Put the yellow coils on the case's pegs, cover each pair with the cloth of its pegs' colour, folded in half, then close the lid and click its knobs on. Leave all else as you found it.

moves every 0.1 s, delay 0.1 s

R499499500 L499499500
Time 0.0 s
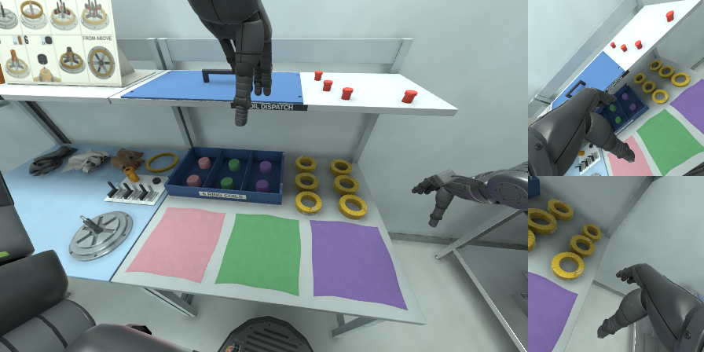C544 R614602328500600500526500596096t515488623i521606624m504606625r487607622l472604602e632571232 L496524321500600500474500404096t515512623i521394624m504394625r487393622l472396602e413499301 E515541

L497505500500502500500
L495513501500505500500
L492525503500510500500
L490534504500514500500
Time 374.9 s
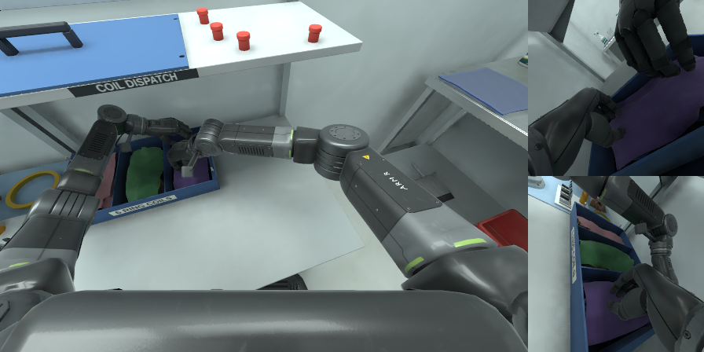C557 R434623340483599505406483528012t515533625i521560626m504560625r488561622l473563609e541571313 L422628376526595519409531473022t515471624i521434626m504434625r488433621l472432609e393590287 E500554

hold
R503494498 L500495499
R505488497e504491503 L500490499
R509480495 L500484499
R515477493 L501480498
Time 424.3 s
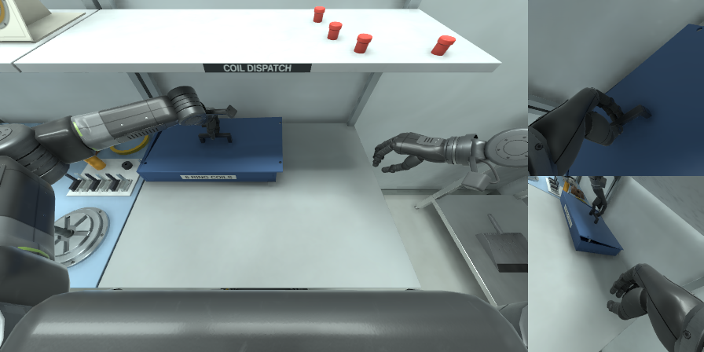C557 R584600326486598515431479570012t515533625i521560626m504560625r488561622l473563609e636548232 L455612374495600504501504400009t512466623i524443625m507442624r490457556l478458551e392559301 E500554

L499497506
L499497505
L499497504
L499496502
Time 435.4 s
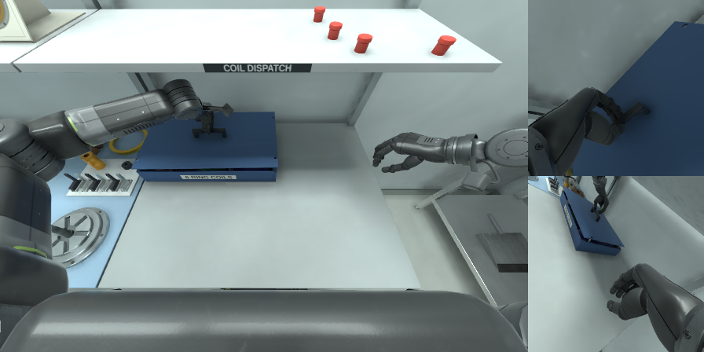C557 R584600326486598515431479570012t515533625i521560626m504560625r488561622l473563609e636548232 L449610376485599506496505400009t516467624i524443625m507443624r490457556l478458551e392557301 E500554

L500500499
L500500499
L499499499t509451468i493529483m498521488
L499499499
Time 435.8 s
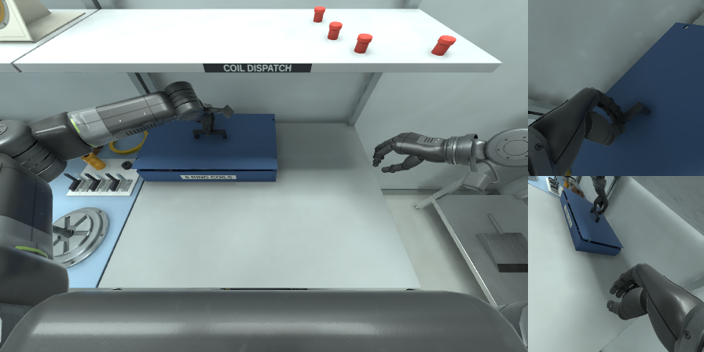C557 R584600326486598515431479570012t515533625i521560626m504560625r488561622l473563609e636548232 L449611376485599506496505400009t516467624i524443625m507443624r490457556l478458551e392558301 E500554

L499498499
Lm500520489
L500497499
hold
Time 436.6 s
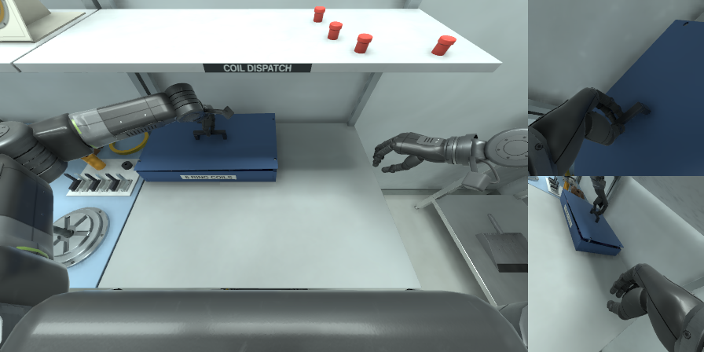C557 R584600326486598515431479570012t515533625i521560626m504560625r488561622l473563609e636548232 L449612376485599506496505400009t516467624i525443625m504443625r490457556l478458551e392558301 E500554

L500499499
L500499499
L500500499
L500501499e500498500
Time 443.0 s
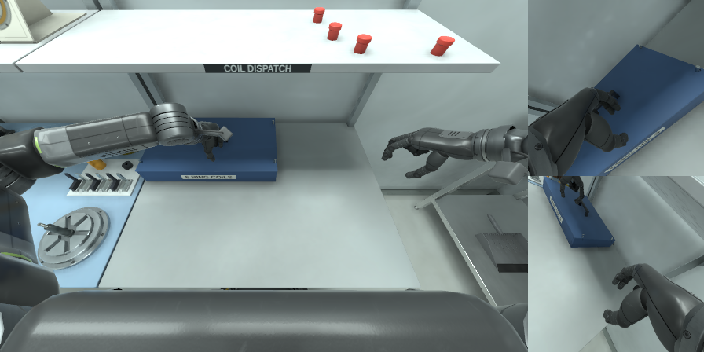C557 R588589318494600507446491584049t515516624i523580626m506581625r490540566l479539560e636546225 L463609345499600501481501402046t515484624i524423625m506423625r490460566l479461559e383558293 E500554

R505478489496509497500t502522496i499493499m500487497r500500497l501501498 L533499458499513499500e508502508
R505475490496509497500t500503500i500497500m500498500r500500499l500500499 L535498459499514500500
R504473492495508497500t499494501i500498500m500502501r500500501 L536497459500514500500
R503470494496507498500l500500501 L535495461500514500500
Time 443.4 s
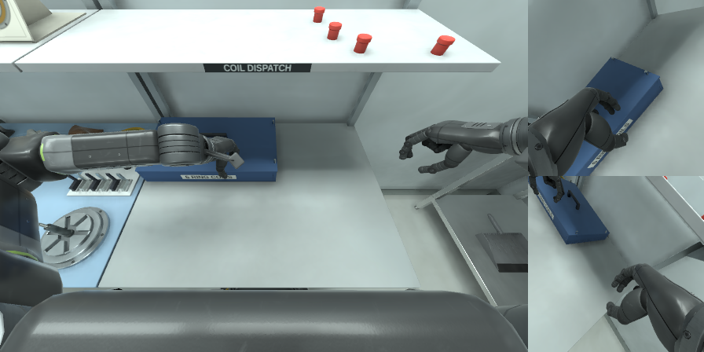C557 R591579314499600502456498590037t515523624i523576625m506575625r490540565l478539559e635546223 L476608329500600501464501407046t515484624i524423625m506423625r490460566l479461559e388559298 E500554

R503469496498507499500r500500501 L536491462499514500500
R502469497499506499500 L533480470499512500500
R501468499500504499500 L531467477500510500500e528480523
R500468501500503500500 L524457488500508500500e524471518
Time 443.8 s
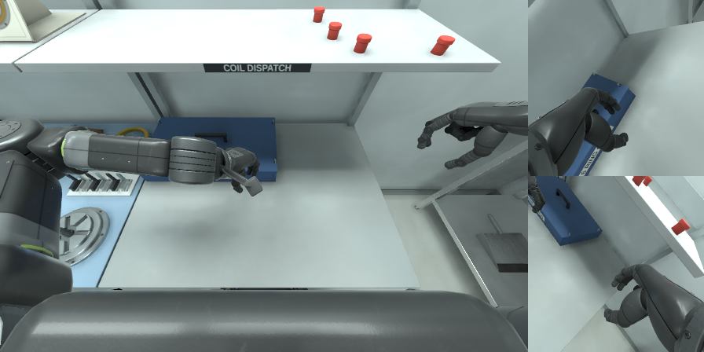C557 R592567312500600500464500593046t515516624i523577625m506577625r490540566l479539559e636546226 L490601316500600501449500414046t515484624i524423625m506423625r490460566l479461559e398556306 E500554

R500467502500504500500 L520451495500506500500e520466514
R499468502499504500500 L516449499499505500500e517466509
R499468501500504500500 L516448500499504499500
R500468501500503500500 L516447500500504499500
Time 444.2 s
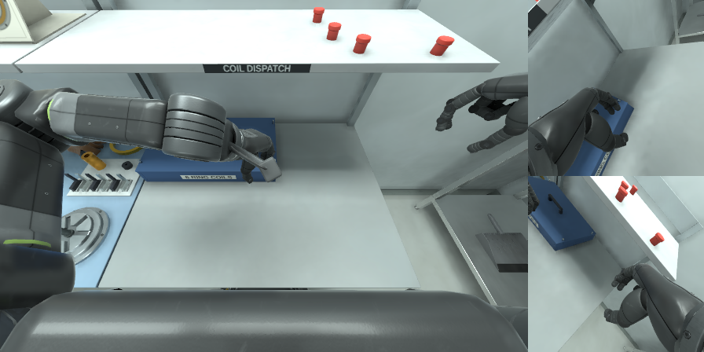C557 R592555313500600500469500595046t515516624i523577625m506577625r490540566l479539559e636546234 L497582314500600500442500418046t515484624i524423625m506423625r490460566l479461559e405543310 E500554

R500468501500504500500 L516448500500504500500
R500467502500504500500 L515447501500505500500
R500467502500504500500 L513447502500504500500
R500468501500503499500 L510447502500503500500
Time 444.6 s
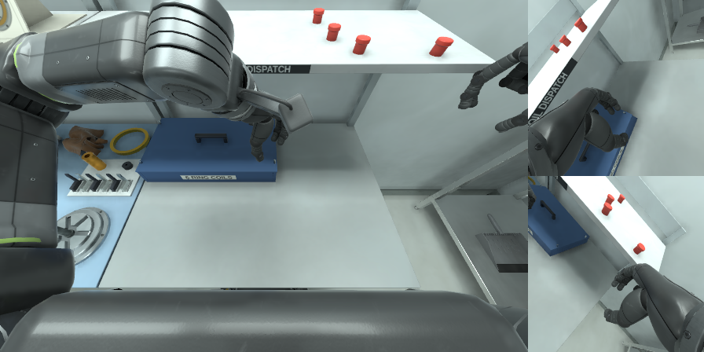C557 R593544313500600501473499596046t515516624i523577625m506577625r490540566l479539559e636546241 L503564314500600500438500421046t515484624i524423625m506423625r490460566l479461559e411534312 E500554

R500467501500504499500 L509446502500503500500
R500467501500504499500 L508446502e515469495
R499468502499504500500e493487527 L508446503500502499500e514471494
R498469504500504500500 L508446504500502499500e517471493
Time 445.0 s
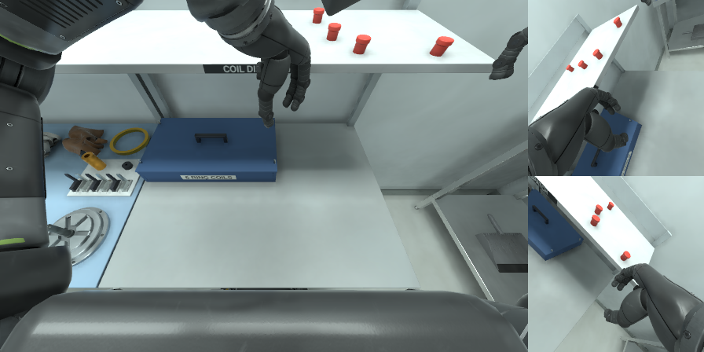C557 R593530314500600500479500598046t515516624i523577625m506577625r490540566l479539559e633541255 L507540315500600500435500424046t515484624i524423625m506423625r490460566l479461559e418519310 E500554

R497469508500505500500 L509447506500503500500
R495474515500504500500e489480523 L513452513500503500500
R494478521e490479517 L517459524500503500500
R492486526500502499500e491482513 L520475536
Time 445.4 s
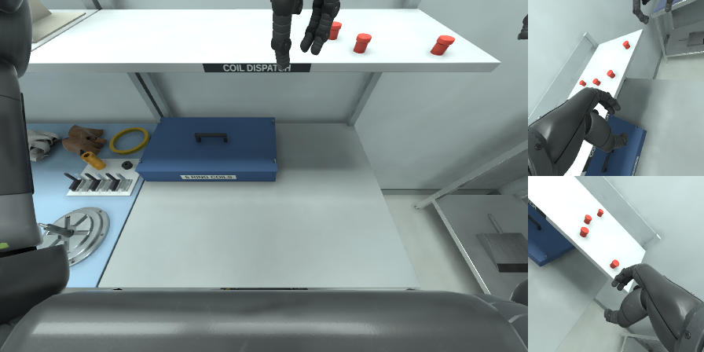C557 R592519319500600500484500599046t515516624i523577625m506577625r490540566l479539559e630533264 L513521320500600500432500427046t515484624i524423625m506423625r490460566l479461559e427510308 E500554

R491492529e491485513 L522488544501501500500
R490497530e492488511 L523497548501501500500
R490498530e492491512 L523499549501502499500
R489500529501501500500 L524500549
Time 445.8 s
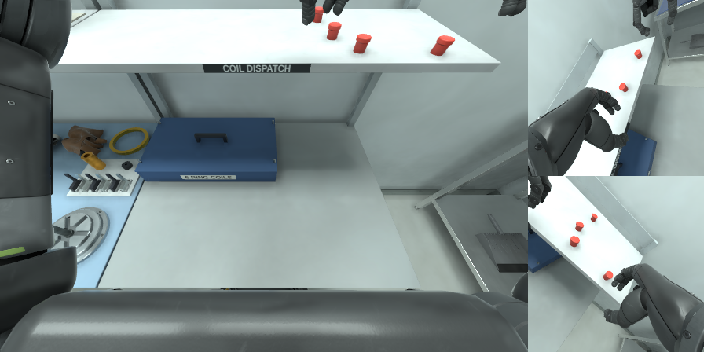C557 R589518331500600500485500599046t515516624i523577625m506577625r490540566l479539559e626528269 L522518338499600500430499428046t515484624i524423625m506423625r490460566l479461559e439510309 E500554

R489501529 L523500548501501499500
R489503529500502500500 L524502548500501500500e543494493
R490504528 L523503547501502500500e547489488
R491508522 L519505540e544490486
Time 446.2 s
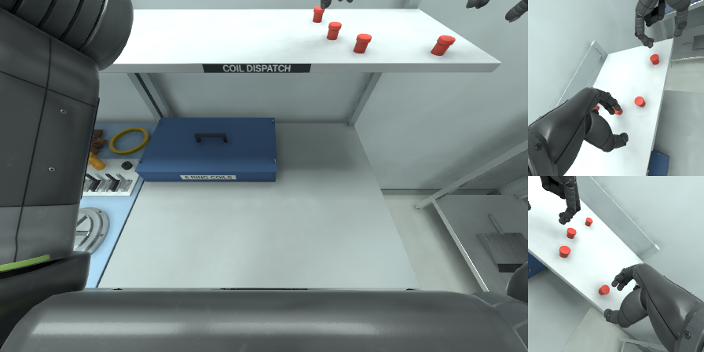C557 R585519343500600499487501599046t515516624i523577625m506577625r490540566l479539559e621526276 L532519357499600499429499430046t515484624i524423625m506423625r490460566l479461559e456508307 E500554

R494509514 L514509529e536497489
R496510506 L508511518e521501494
R497507502 L503511509
R498504500 L499507503
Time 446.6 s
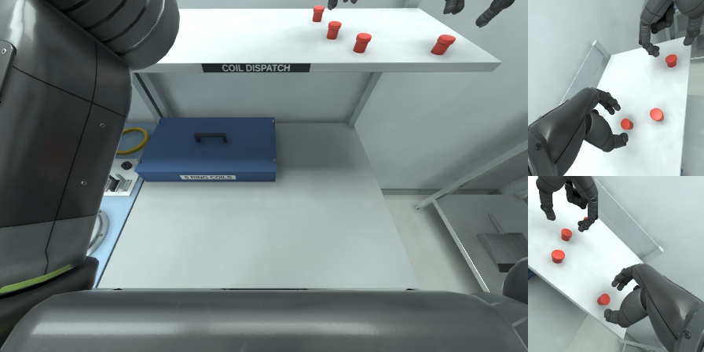C557 R584523347500600500487500599046t515516624i523577625m506577625r490540566l479539559e620527278 L537522366499600500428499430046t515484624i524423625m506423625r490460566l479461559e465507304 E500554

R498501499 L498504500
hold
hold
hold
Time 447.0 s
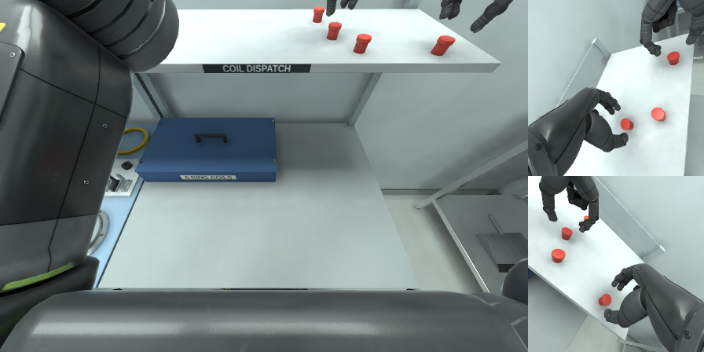C557 R584524347500600500487500599046t515516624i523577625m506577625r490540566l479539559e621528278 L537524366500600500429500430046t515484624i524423625m506423625r490460566l479461559e464508305 E500554

hold
L499499498
R498498498 L498498497
hold
hold
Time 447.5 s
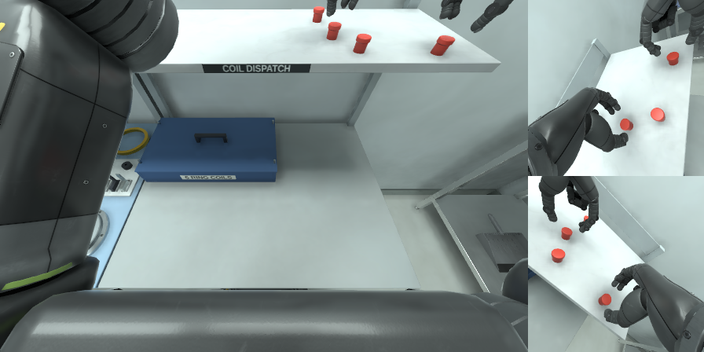C557 R584524347500600500487500599046t515516624i523577625m506577625r490540566l479539559e621528278 L537524366500600500429500430046t515484624i524423625m506423625r490460566l479461559e464508305 E500554

L499499498
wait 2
R499501499t500505500i500496500m500495500 L498501499t500495500i500505500m500505500
R499503498 L498504499t501486498i499507499m500506499r500500499
R499507498t500502500i501500500m500499500 L498508499t500498500i500502500m500501500r501500500
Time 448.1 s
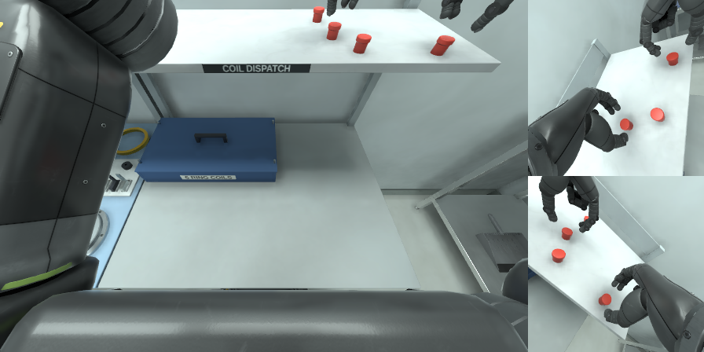C557 R584524347500600500487500599044t515517625i523576625m506576625r490540566l479539559e621528278 L537524366500600500428500430044t515483624i524424625m506424625r490460566l479461559e464508305 E500554

R498510499t501511498i500496500m500496499r500500499l500500499 L499511498t500494499i500504499m500504499r500500499
R498513499t500501500i500499500m500499500r500501500l501500500 L499512498t499504501i501500501m500500501r500500501
R498512499t501507499i500496500m500496499r500500499 L498512498
R498509499t500496501i500500501m500501501r500500501l500500501 L498510498
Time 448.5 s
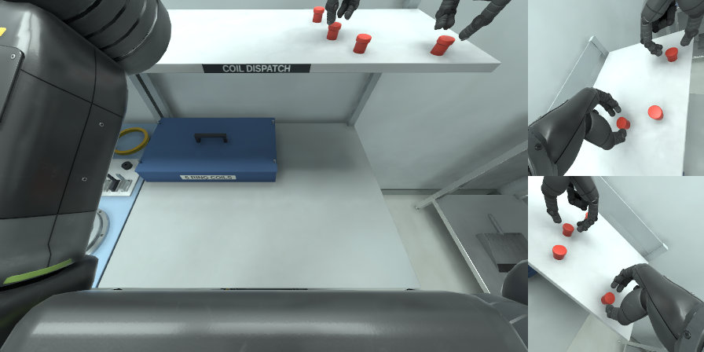C557 R584529347500600500487500599032t515525624i523572625m506572625r490540566l479539559e623531276 L537529366500600500429500430033t515477624i524429625m506428625r490460566l479461559e460511307 E500554

R499506499 L499506498
Ri500501500 L499502499
hold
Rr500500499
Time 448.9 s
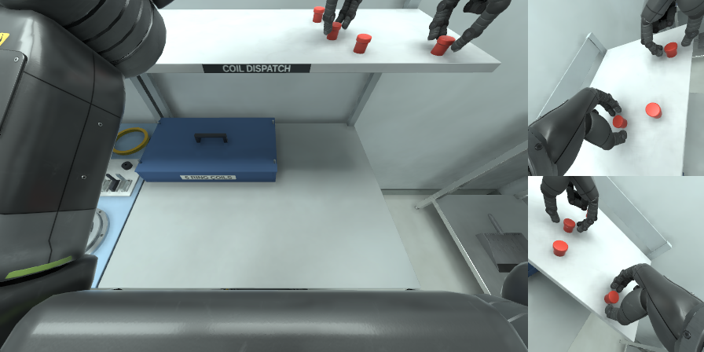C557 R584531347500600500487500599035t515522625i524572626m506572626r490540567l478539560e624532276 L537531366500600500429500430036t515479624i524428626m506428626r490460567l479461559e459511308 E500554

hold
R498499499
hold
hold
hold
R498499499
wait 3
Rt500507500i500494500m500494500 Lt500494500i500507500m500506500
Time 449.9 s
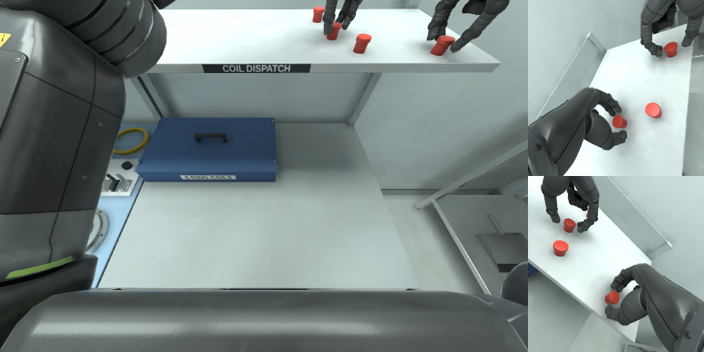C557 R583531347500600500487500599036t515522625i524572625m506572626r490540566l478539560e623532276 L537531366500600500429500430036t515479624i524428626m506428626r490460567l479461559e459511308 E500554

Rt500511500i500489500m500489500 Lt500489500m500512500
Rt500508498i500497499m500496498l501500499 Li500507500m500508500
Rt502525492i499488497m499488495r500500498l501500498 Lt500495500i500506499m500506499
Rt505541479i497480492m499480490r500500497l501500497 Lt501493498i499506499m500505498r500500499
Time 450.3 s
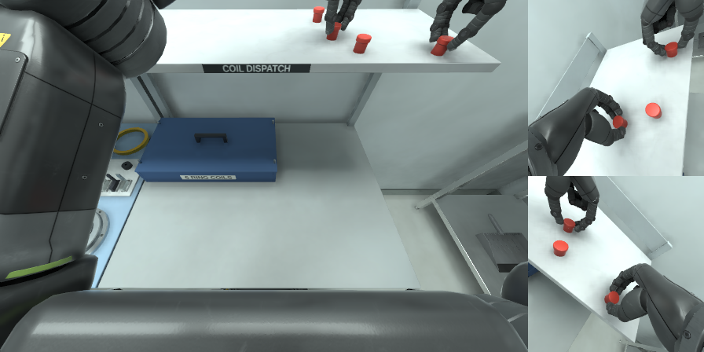C557 R583531347500600500487500599019t516531623i524565625m506566625r490540565l479539559e623532276 L537531366500600500429500430021t515471625i524436626m506435626r490460567l479461559e459511308 E500554

Rt507548470i496473488m498473486r500500497 Lt502476491i498512496m499513494r500500497l500499498
Rm499473486r500500497l501500497 Lt504463482i497518493m499519490l501500497
Rt505541476i496478490m498475488r500500497 Lt503470487i497515494m499516492r500500497l501499497
Rt504535482i494483493m498479490r500500497l500500498 Lt502478492i498511496m500513494r500500497l501499497
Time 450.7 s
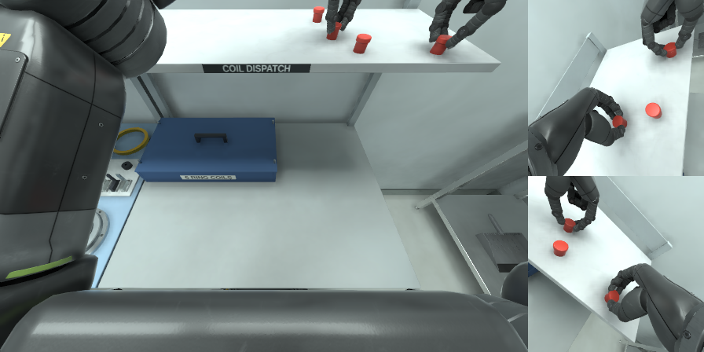C557 R583531347500600500487500599013t516535623i527561624m506566625r490540562l479539556e623532276 L537531366500600500429500430016t516468624i524438625m506436625r490460564l479461557e459511308 E500554

Rt503526489i495490497m502483493r500500497l500500498 Lt501480492r500500497
Rt502521491i496492497m503484493l500500498 Lt501481493i498510496m500512495r500500497l500500498
Rt502519493i496492498m501485494r500501497l500501498 Lt501482494i498508497m500511496r500500497l500500498
Rt501517494i497493498m501486495l500501498 Lt501482494m500510496l500500498
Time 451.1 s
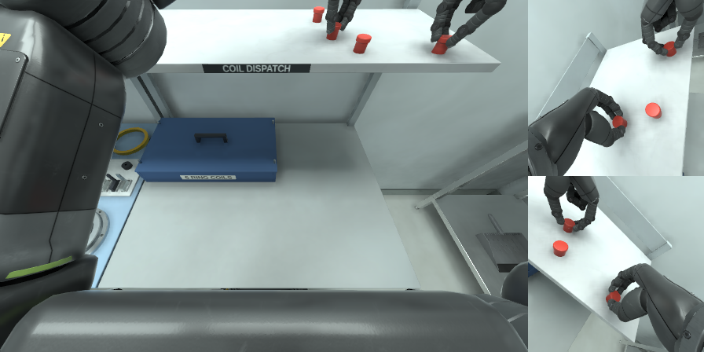C557 R583531347500600500487500599014t515535623i525561624m504567626r491540558l479540553e624532276 L537531366500600500429500430017t515469624i523438625m506437625r490460560l479460554e459511308 E500554

Rt501512496i498495498m501490496 Lt501481493r500499497l500499498
Rt501505499i500498500m501496499r500499501l500499500 Li499509497m500511495
Rt501500500i501501500m500501500l500499501 Lt501479493i499510497m500512495l500499499
Rt501500500i500502500m500501500 Lt501477491i498511496m500513494r499499499l500499499
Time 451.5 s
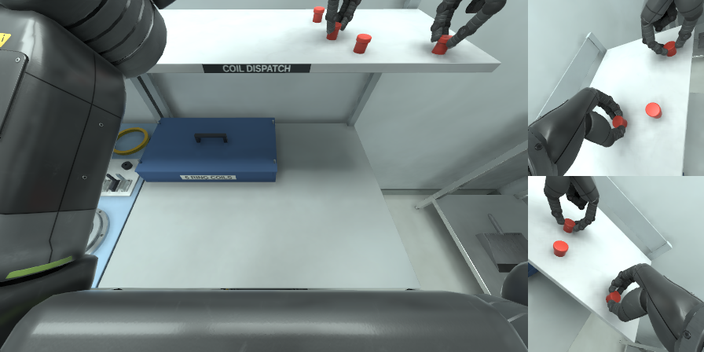C557 R583531347500600500487500599016t515533624i526561624m504568626r491540558l478539552e624532276 L537531366500600500429500430017t515469624i524438625m506436625r490459557l479459552e459511308 E500554

Rt500499499i500503500m500502500 Lt501476491i498511496
Rt500498499i500503500m500502499 Lt501477491r500499499
Rt500493499i500506500m500505499r500500502l501500501 Lr500499499
Rt500489501i499510501m501507500l500500503
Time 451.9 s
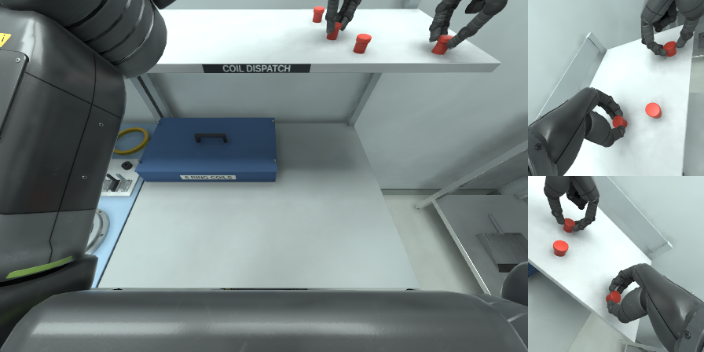C557 R583531347500600500487500599022t515531623i526565624m504571625r491539559l479539553e624532276 L537532366500600500429500430017t515469624i524438625m507436625r490458556l478458551e459511308 E500554

Ri499507501m502504500r500501504
Ri499504501m502499500r499501504
Rr500500503l500500502
Ri499500500r500500502
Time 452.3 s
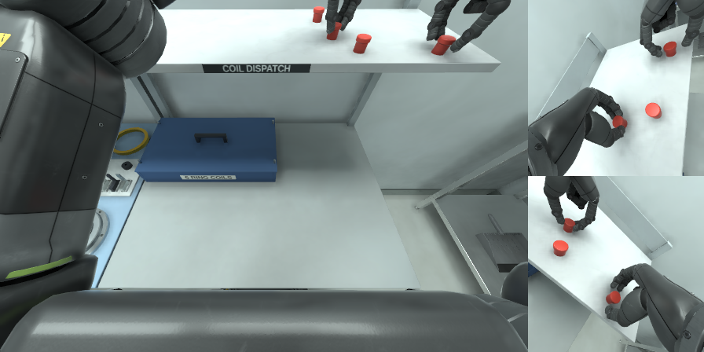C557 R583531347500600500487500599036t515521624i524572625m506573625r490540563l478539556e624532276 L537531366500600500429500430017t515469623i524438625m507436625r490458556l478458551e459511308 E500554

Rr500500502l501500502
hold
Rr500500502l500500502
Rl500500502
R499500499
R500502499
R501503500
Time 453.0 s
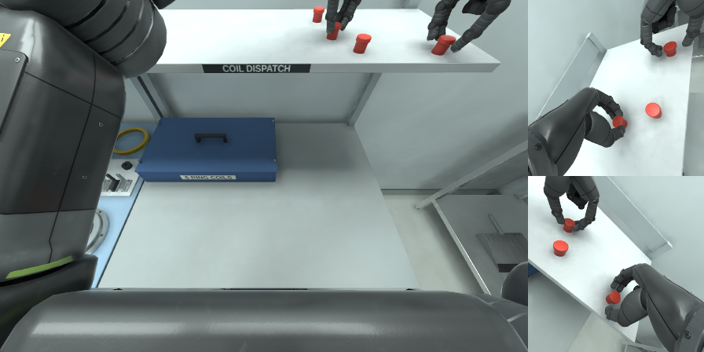C557 R583532347500600500487500599036t515521624i524572625m506573625r490540566l479539560e624533276 L537531366500600500429500430017t515469623i524438625m507436625r490458556l478458551e459511308 E500554

R501504500
R500503500
hold
hold
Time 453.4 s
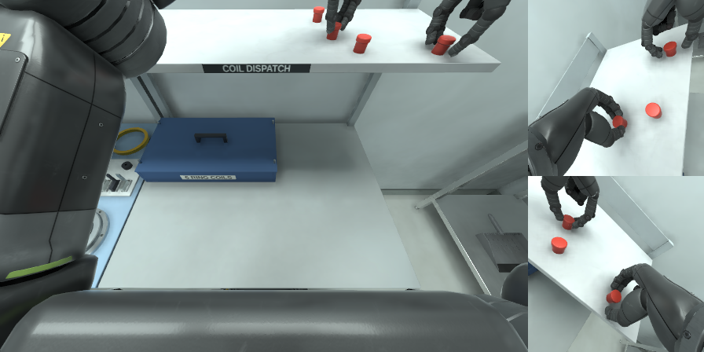C557 R584534348500600500487500599036t515521624i524572625m506573625r490540566l479539560e624533275 L537531366500600500429500430017t515469623i524438625m507436625r490458556l478458551e459511308 E500554

hold
hold
hold
R500498498 Lt501478492i498510497r500499499
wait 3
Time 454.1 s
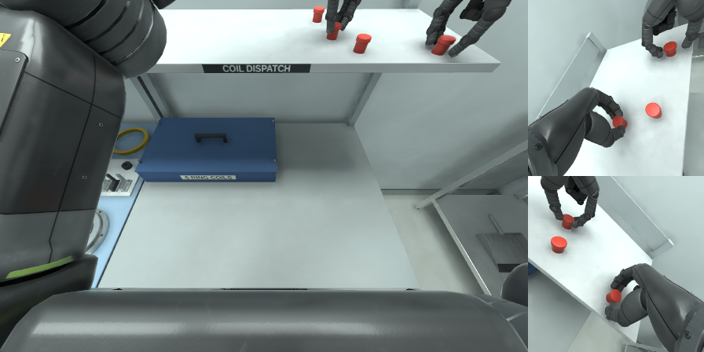C557 R585533347500600500487500599036t515521624i524572625m506573625r490540566l479539560e624533275 L537531366500600500429500430017t515469624i524438625m507436625r490457556l478458551e459511308 E500554

Rt500502500i500498500m500497500
Rt500507500i500492500m500491500 Lt500479493i499509497
Rt500511500i500489500m500488500
Rt500510500i500493500m500495500
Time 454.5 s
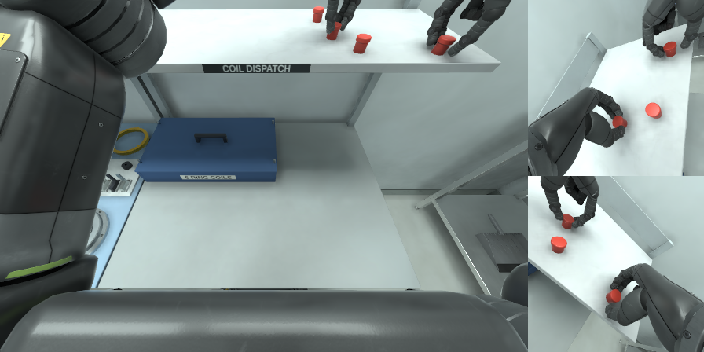C557 R585533347500600500487500599023t515527624i524565625m506565626r490540566l479539560e624533275 L537531366500600500429500430017t515470624i524439625m507436625r490457556l478458551e459511308 E500554

Rt500503501i500495500m500495500
Rt500506498i499496499m500495498 Lt501479493i498507498m499512495
Rt503526489i498485494m499485493r500500498l500500498 Lt501480493
Rt506542476i496478490m499479488r500500497l501500497
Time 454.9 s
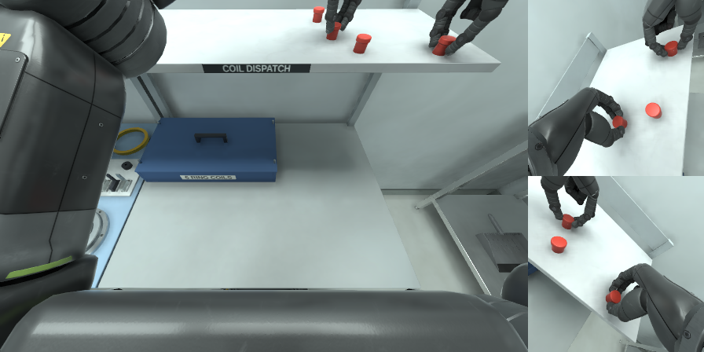C557 R585533347500600500487500599014t515532624i524561625m506561625r490540566l479539559e624533275 L537531366500600500429500430017t514470624i524439625m506436625r490457556l478458551e459511308 E500554

Rt505538480i497480491m499482490
Rt504535482i497479491m501482491r500500497l501501497
Ri498476490r500500497
Rt500531484i496478491l500500498
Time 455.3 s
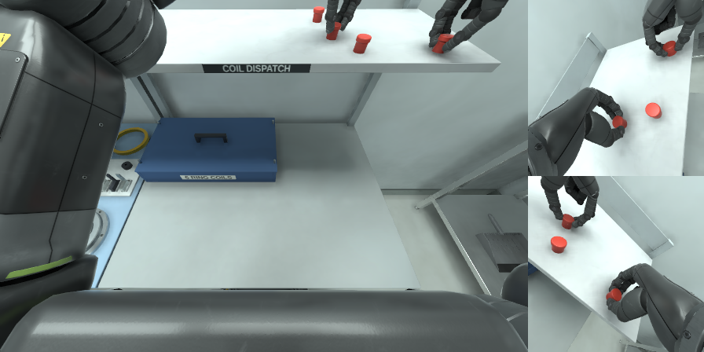C557 R585533347500600500487500599010t519536622i525561625m505559624r491540562l479540556e624533275 L537531366500600500429500430017t514470624i524439625m506436625r490457556l478458551e459511308 E500554

Rt499527488i494483493m500485492r500500497l500500498
Rt499520492i491491497m500487494l500500498
Rt500511497i497495498m500493497r500500499l500500499
Rt501500500i504497499m500499500r500500502l500500501
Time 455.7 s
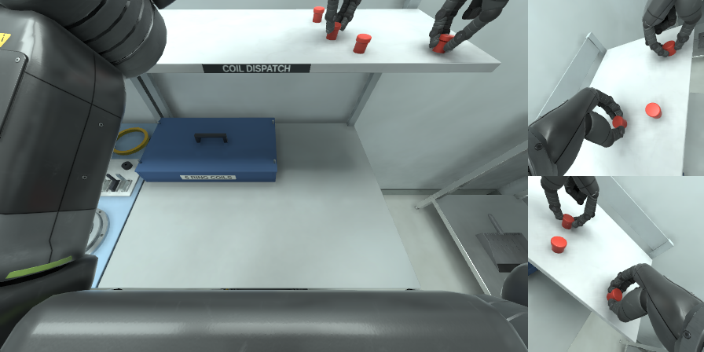C557 R585533347500600500487500599010t516536622i526560625m505561626r491540559l479540553e624533275 L537531366500600500429500430017t514470624i524439625m506436625r490457556l478458551e459511308 E500554

Rt501499500i504498499m501500500r500500502
Rt501499499i502500499m501500499
Rt500499499i501501499m500501499
Rt500498500i501503500m500502499
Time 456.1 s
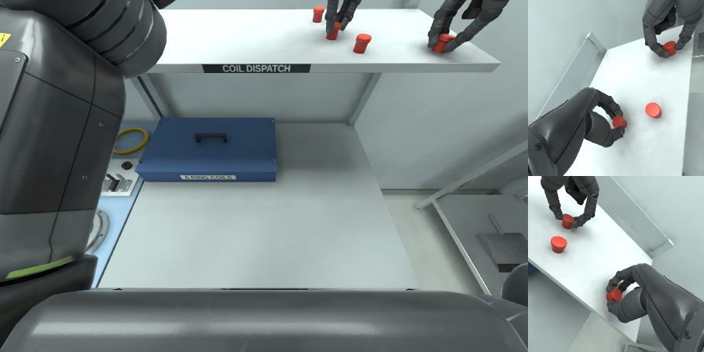C557 R585533347500600500487500599013t517533622i531559624m505563626r491540561l479540555e624533275 L537531366500600500429500430017t514470624i524439625m506436625r490457556l478458551e459511308 E500554

Rt499490502i499511501m500509500r500500502l500500502 Lt502480493i499508497
Rt499488502i496512502m501510500r500501503
Rt499492501m501506500r499501503
Ri495503501r499500502l500500502
